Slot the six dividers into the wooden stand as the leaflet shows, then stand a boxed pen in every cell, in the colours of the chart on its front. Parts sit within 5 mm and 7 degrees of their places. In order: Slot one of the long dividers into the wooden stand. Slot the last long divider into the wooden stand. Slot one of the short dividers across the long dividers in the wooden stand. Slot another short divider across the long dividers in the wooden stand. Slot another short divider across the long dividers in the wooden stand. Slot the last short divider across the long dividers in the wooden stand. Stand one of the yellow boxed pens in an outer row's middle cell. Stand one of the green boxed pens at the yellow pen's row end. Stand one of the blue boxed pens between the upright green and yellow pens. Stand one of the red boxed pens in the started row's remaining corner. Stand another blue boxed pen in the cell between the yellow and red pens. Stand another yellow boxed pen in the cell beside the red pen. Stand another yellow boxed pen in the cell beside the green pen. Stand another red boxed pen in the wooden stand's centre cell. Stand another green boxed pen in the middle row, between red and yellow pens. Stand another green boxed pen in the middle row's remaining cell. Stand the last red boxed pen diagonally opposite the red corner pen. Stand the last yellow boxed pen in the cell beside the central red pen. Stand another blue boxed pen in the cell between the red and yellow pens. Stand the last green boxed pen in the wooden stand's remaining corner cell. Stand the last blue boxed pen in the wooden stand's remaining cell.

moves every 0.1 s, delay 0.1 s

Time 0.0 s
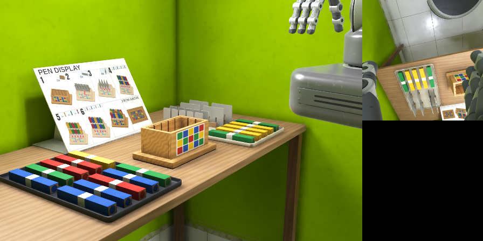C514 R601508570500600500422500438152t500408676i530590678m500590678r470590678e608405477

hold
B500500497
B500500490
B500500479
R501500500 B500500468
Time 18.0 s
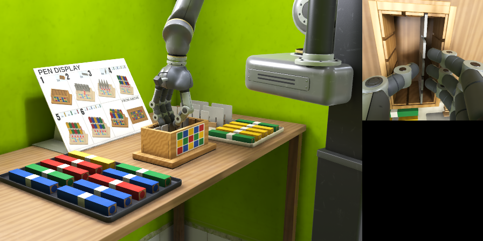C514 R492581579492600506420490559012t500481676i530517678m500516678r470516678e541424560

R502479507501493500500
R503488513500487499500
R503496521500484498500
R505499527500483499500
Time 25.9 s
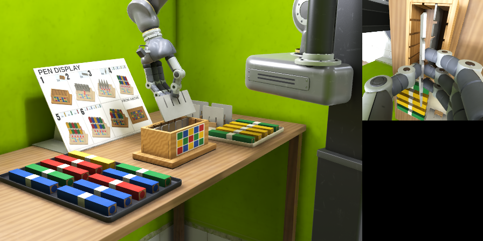C514 R491561586532592478424539552000t500488676i530510678m500510678r470511678e540434573

R498504490
R500503494
R500502497
Rt500511495i500494498m500493497r500493497
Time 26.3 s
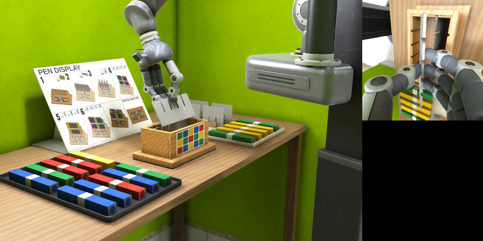C514 R490563581532592477426540554000t500488676i530510678m500510678r470511678e538434572

hold
hold
R501505500500502500500
R501510500500502499500
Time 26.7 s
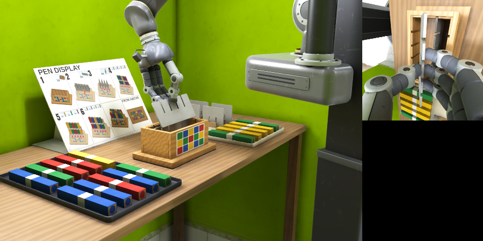C514 R490563580532592477426540554000t500488676i530510678m500510678r470510678e538434572

R501509500
R499504500
R498501501500501500500
R498501502
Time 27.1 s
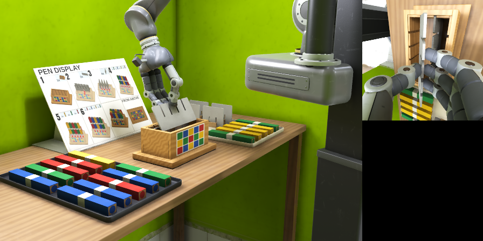C514 R490566580533591476427540555000t500488675i530510678m500510678r470510678e537436573

R497501502
R497500502501500501500
R502498499505500507500
R508496494509500512500e526472488
